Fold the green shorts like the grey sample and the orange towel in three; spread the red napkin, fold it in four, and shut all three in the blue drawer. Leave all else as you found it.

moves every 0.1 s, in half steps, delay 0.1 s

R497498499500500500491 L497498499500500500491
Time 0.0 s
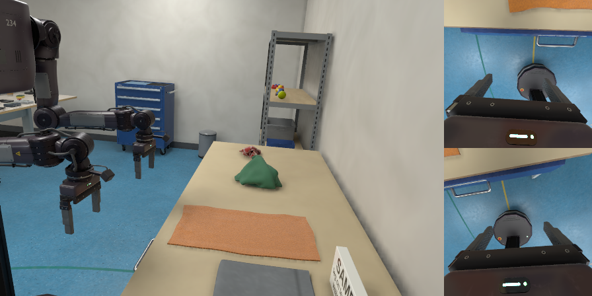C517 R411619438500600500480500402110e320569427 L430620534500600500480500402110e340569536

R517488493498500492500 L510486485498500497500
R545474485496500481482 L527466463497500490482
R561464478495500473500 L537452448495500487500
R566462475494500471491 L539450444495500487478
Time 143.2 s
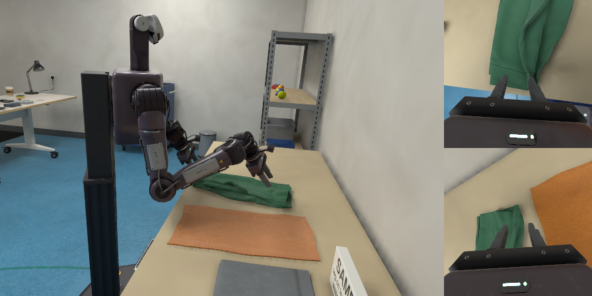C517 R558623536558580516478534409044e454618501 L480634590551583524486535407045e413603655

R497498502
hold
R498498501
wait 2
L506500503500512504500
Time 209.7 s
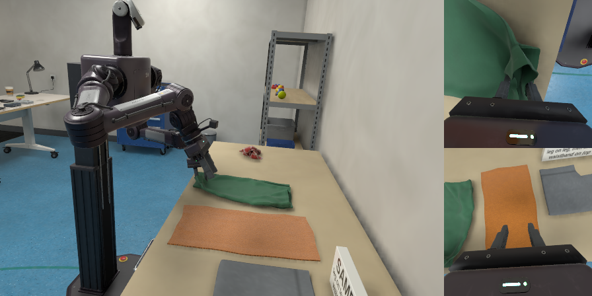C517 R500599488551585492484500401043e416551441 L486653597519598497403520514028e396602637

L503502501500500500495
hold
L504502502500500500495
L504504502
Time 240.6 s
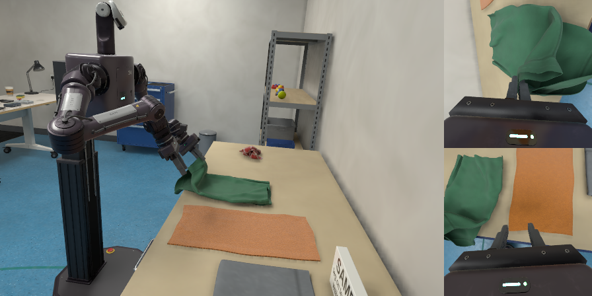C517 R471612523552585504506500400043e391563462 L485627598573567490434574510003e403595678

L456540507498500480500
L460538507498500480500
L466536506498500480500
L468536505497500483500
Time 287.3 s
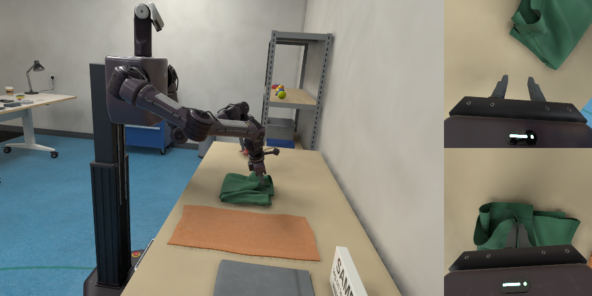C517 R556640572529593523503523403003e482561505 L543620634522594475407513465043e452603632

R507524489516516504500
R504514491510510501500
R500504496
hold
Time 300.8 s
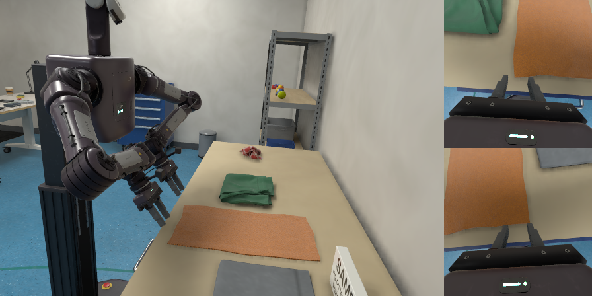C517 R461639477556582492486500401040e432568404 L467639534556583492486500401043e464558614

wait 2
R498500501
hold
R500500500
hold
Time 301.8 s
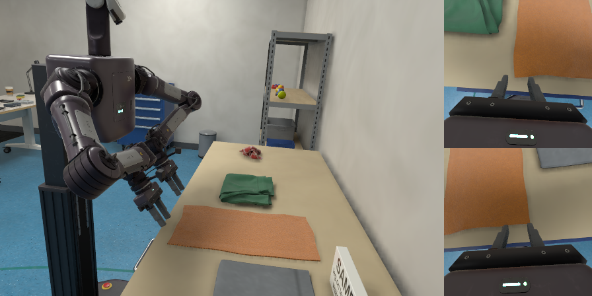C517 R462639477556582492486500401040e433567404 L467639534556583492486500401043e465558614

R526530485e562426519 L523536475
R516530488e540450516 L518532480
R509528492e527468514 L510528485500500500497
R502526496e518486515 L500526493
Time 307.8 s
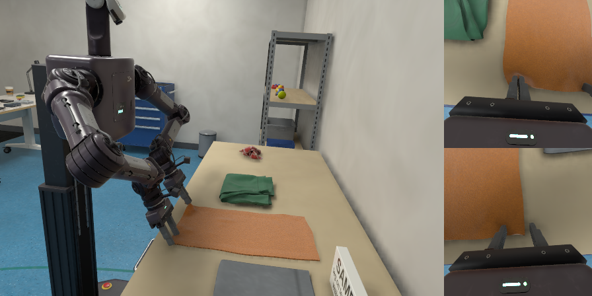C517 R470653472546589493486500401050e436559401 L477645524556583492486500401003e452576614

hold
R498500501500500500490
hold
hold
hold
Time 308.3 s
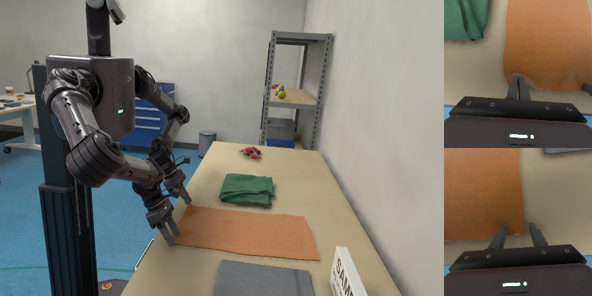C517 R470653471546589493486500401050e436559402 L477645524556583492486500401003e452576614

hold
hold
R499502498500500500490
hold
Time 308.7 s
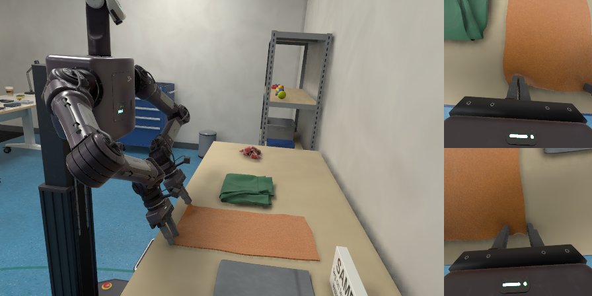C517 R470653472546589493486500401040e436559402 L477645524556583492486500401003e452576614

R500502500
hold
R499502498500500500490
R499504498
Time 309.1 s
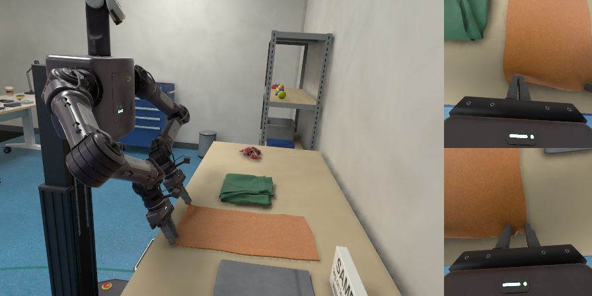C517 R470653472546589494486500401023e436559402 L477645524556583492486500401003e451576614

hold
hold
R499504498500500500490
hold
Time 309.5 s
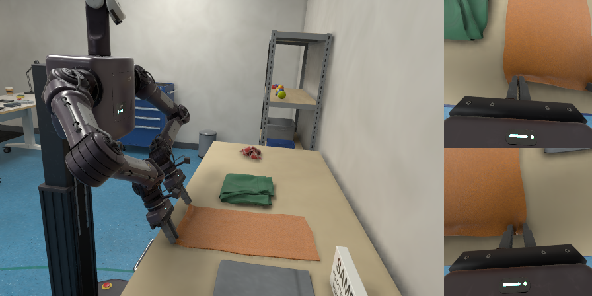C517 R470653472546589494486501401014e436558401 L477645524556583492486500401003e451576614

hold
hold
R498504497498500501495
R498504497498500501495
hold
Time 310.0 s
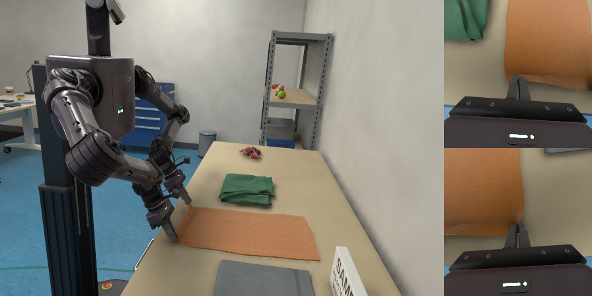C517 R470653472546589494486501401005e436558401 L477645524556583492486500401003e451576614

hold
hold
R499504498498500501490
hold
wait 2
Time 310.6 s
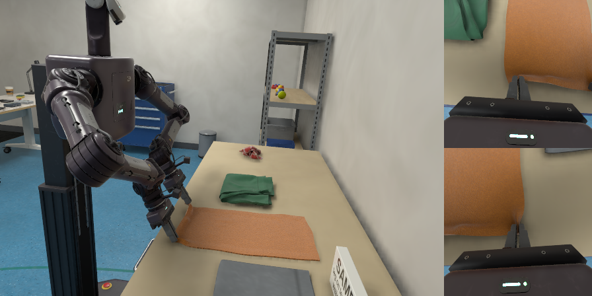C517 R470653472546589494486500401005e436558401 L477645524556583492486500401003e451576614

hold
hold
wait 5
Re489510497
Re469524490
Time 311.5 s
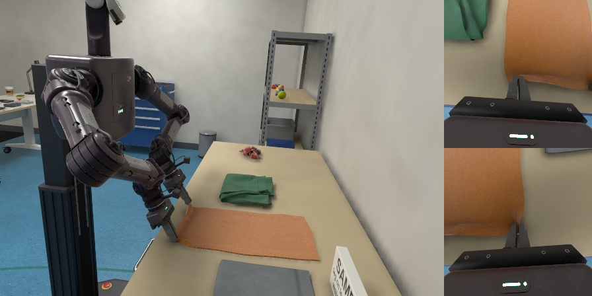C517 R471653472546589494486500401004e436558401 L477645524556583492486500401003e451576614

Re453532488
R496504498e449534488
Re451532492
Re453530495
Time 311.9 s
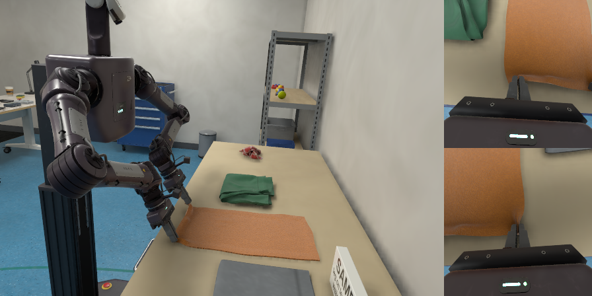C517 R471653472546589494486500401004e427564399 L477645524556583492486500401003e451576614

Re454528497
Re455528499
Re454528501
Re455526503 L498498501
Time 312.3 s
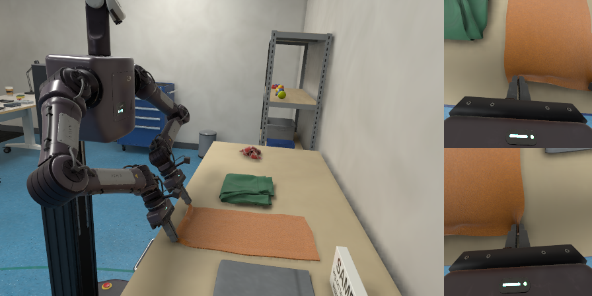C517 R471653472546589494486500401004e417570398 L477645524556583492486500401003e451576614

Re456524505
Re457524506
Re459524510
Re459524513
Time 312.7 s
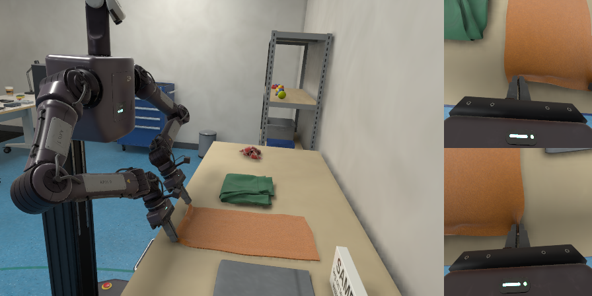C517 R471653472546589494486501401004e408575399 L477645524556583492486500401003e451576614

R503490498499502498500e468518509 L503492501
R515468498497502495500e482512506 L511482498
R525454499498500492500e490510506 L515476498
R526450501499500494500e490512511 L520474498
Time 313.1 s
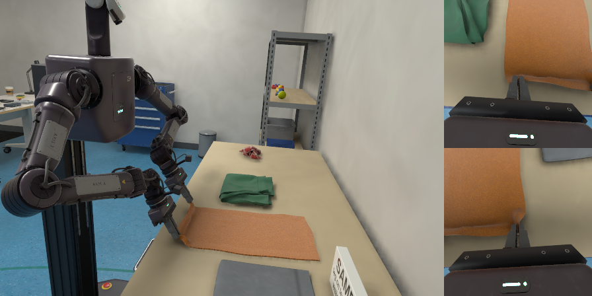C517 R473649471548587493486500401004e401579401 L479642523556583492486500401003e449577615

R528452500499500494500e490516515 L521474497499502503500
R528456497499502494500 L521474497
R528460497499502494500 L521476497
R530464499498500492500 L527474495
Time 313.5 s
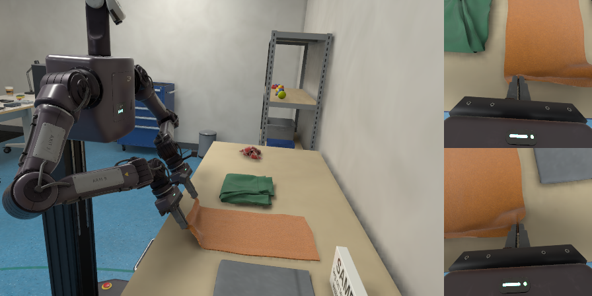C517 R480639471552585493485500401004e398582403 L484637523554584492486500401003e438584616

R532468500 L528476497
R534468499500500500500 L530476496501500502500
R533472497499500503500 L532476495500500504500
R534472494499502503500 L533474497500500504500
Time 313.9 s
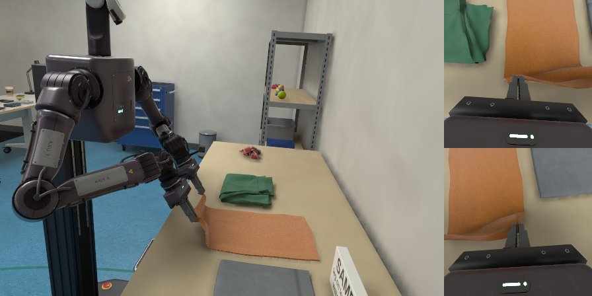C517 R487632471553584492486500401004e395590411 L491632522553584492485500401003e430591611

R535472493500502504500 L536474498
R536476495500500504500 L539474496501498502500
R538478494499500503500 L539476496500498504500
R540480493499500503500 L539480496500500504500
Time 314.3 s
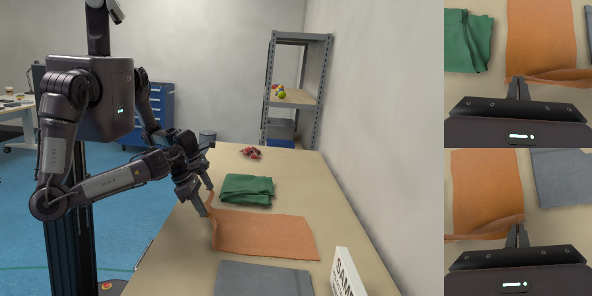C517 R495627469550586493486500401004e393602432 L499626521550586493486500401003e424599600

R538484494500502504500 L538484494
R535490496 L536488495501500502500
R536496495499500505500 L537496497501500506500
R535502493500500512500 L536502495502500511500
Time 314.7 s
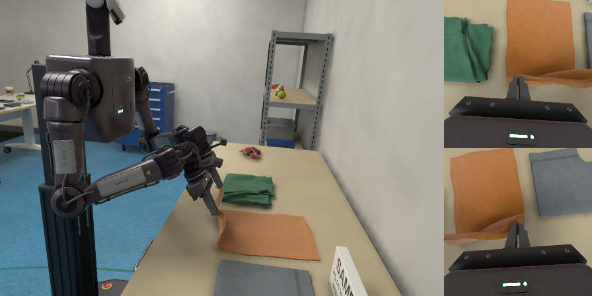C517 R504624468548588492485499401004e400605444 L508623520547588493486500401003e424603589

R532510495502500515500 L532510495502500515500
R533516497502500515500 L533516497502500515500
R533520497502500515500 L533520497502500515500
R532522495502500515500 L532524495504500514500
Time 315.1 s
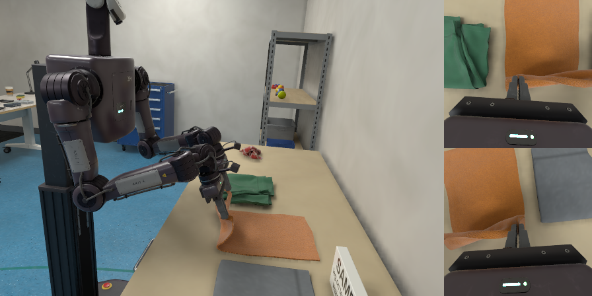C517 R512627467537593494486499401004e410605455 L516627519537593494486499401003e426605575

R532526495501502513500 L532526495504498514500
R532528495501502513500 L533528497502498515500
R532528495502500515500 L535528496501500513500
R532526495504500514500 L535528496501500513500
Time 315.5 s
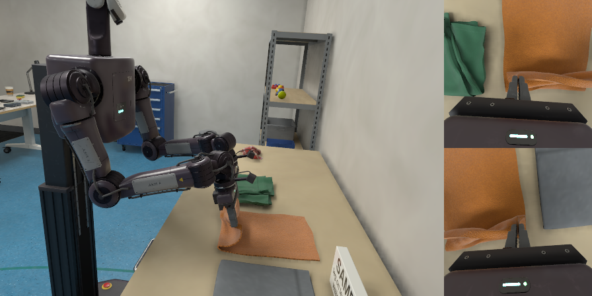C517 R520634466526596495485499401004e421602458 L524633518526597496486500401003e433603565

R533526497502500515500 L533526497503500517500
R532528495502500520500 L532526495502500520500
R532528495503500521500 L532528495502500520500
R533528497502500520500 L531530498503500521500
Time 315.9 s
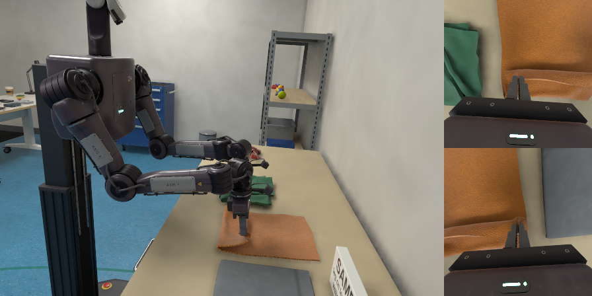C517 R528640465512599498485499401004e433596458 L532640516512599498486499401003e442598557

R533528497502500520500 L533530497503500521500
R532530495503500521500 L532530495502500520500
R526528496503500517500 L527526498503500517500
R517520497503500512500 L518520499503500512500
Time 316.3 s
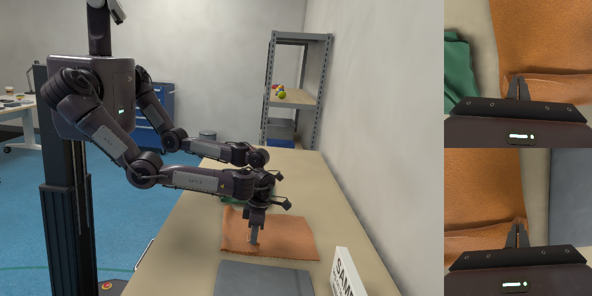C517 R536647464495600500486500401004e448584457 L540647515496600500486500401003e456588551

R516516500503502510500e560422504 L515516498502500511500
R517512502503502510500e565398520 L515514498501500509500
R504510495500500507500e552406525 L507510500500500507500
R491506496495498503500e525450515
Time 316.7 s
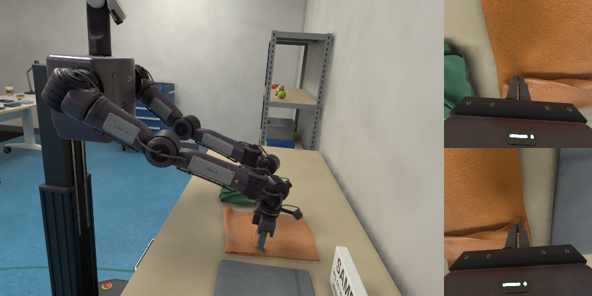C517 R541651464487599503485501401004e461567458 L544651514487599501486500401003e468573547

Re506488506
R486498499
hold
hold
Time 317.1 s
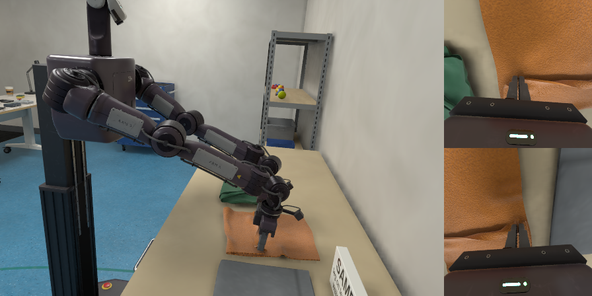C517 R541652463487599501486499401004e465560460 L545651514486599501486499401003e472567546

hold
R484494505503502498500e475554485 L488490503499500498500e488526512
R474486504500500493500e449594477 L481482504499500494500e469558523
R465482500498498492500e445586486 L476480507499500491500e464558521
R464476502499500491500 L475476505500500488500
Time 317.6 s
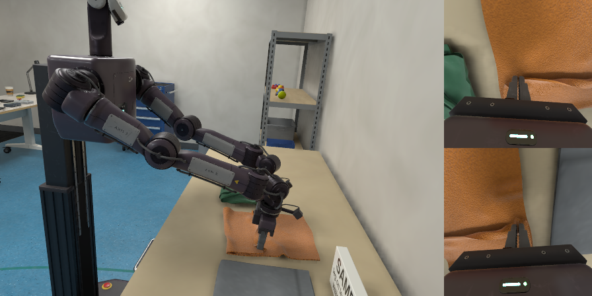C517 R540650464489599501485500401004e458572457 L544650515488599501486499401003e467575548

R464474505498500489500 L474474506499500487500
R462472506497500488500 L471472506497500488500
R462472506497500488500 L469472507497500488500
R461472504497500488500 L468472505499500487500
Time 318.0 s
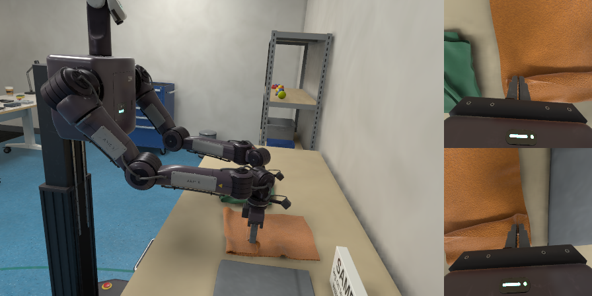C517 R533645465498600500486500401004e445587458 L538644516498600500486500401003e456588552

R461474504498500485500 L466474506498500485500
R462476506498500485500 L466476506498500485500
R460476507497500488500 L466476506499500487500
R457476506497500488500 L464476505499500487500
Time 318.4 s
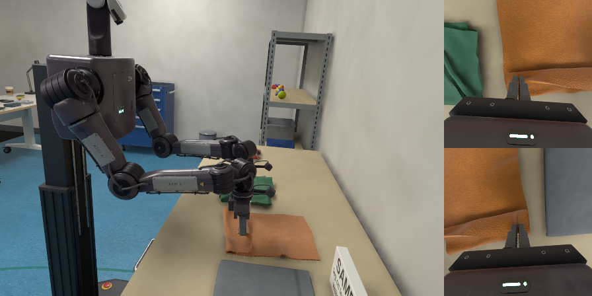C517 R525639465510600499486500401004e433596461 L531639517510600499486500401003e445596555

R453476507499500487500 L457476506498500485500
R446476506499500487500 L450474506498500485500
R440478508497500488500 L444474507498500485500
R440478508497500488500 L445476509497500483500
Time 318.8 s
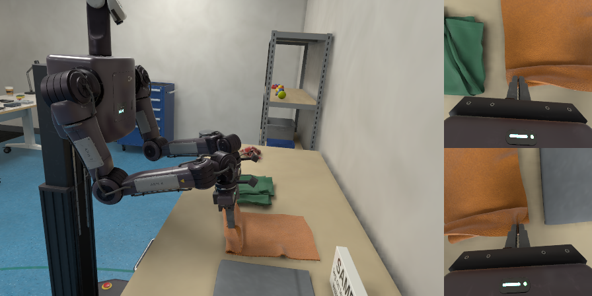C517 R515634467520598498486501401004e419602463 L522633518521598498486501401003e434602561

R444480507497500488500 L449478509497500483500
R454484504498500489500 L459482505498500485500
R469490502498500489500 L472486503498500485500
R485496502 L485494502
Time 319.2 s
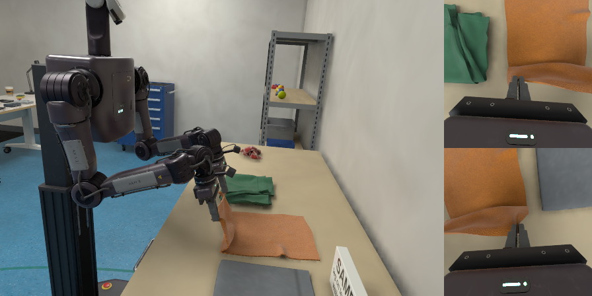C517 R503629468529596496486500401004e405606462 L511628520534594496486500401003e423605571

R497502499501500506500 L500502500501500506500
R511508498502500515500 L513510499503500517500
R520514498502500520500 L523516496502500520500
R526518496502500520500 L530520496502500520500
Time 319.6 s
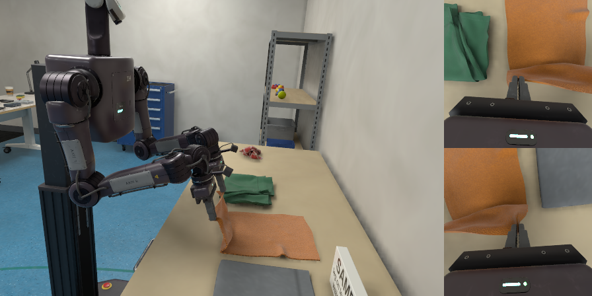C517 R502630469527596497486500401004e405605464 L511629520531595496486501401003e423605570

R530520496502500520500 L535520496502500520500
R533522497502500520500 L536522495502500520500
R533522497501500518500 L536524495504500519500
R530522496501500518500 L536524498503500517500
